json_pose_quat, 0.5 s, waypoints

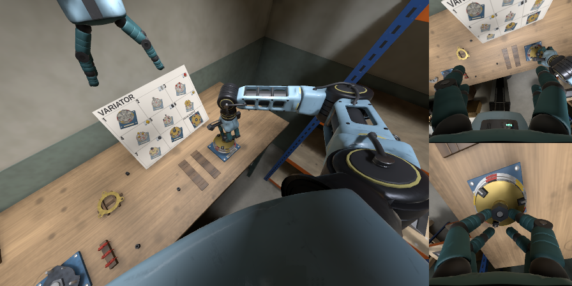R 437 -269 92, 0 -9 -100, 100 2 0, 24, tips 18 -21 131, 19 19 131, -19 18 131, -19 -18 131. L 472 -4 454, 0 0 -100, 0 -100 0, 112, tips 19 66 131, 19 -66 131, -19 -66 131, -19 66 131. Base. Camera 116 -34 618, 49 -25 -83, -45 -89 0
{"right": {"position": [0.437, -0.269, 0.092], "rotation": [0.031, 0.698, 0.714, -0.032], "gripper": 0.024, "thumb": [0.018, -0.021, 0.131], "index": [0.019, 0.019, 0.131], "middle": [-0.019, 0.018, 0.131], "ring": [-0.019, -0.018, 0.131]}, "left": {"position": [0.472, -0.004, 0.454], "rotation": [0.001, -1.000, 0.000, 0.001], "gripper": 0.112, "thumb": [0.019, 0.066, 0.131], "index": [0.019, -0.066, 0.131], "middle": [-0.019, -0.066, 0.131], "ring": [-0.019, 0.066, 0.131]}, "base": [0.000, 0.000, 0.000]}

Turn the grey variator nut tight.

{"right": {"position": [0.420, -0.258, 0.091], "rotation": [0.011, 0.977, 0.209, -0.041], "gripper": 0.006, "thumb": [0.018, -0.006, 0.126], "index": [0.019, 0.000, 0.123], "middle": [-0.019, -0.001, 0.123], "ring": [-0.019, -0.001, 0.124]}}
